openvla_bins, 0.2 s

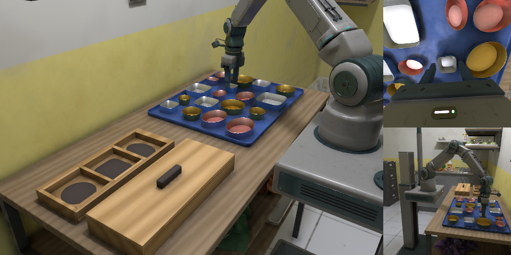R 163 -186 1380, -1 88 48, 56 -39 73, 57. Base. Camera 540, 0 -88 -48

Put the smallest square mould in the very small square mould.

128 131 130 128 128 128 133 128 128 128
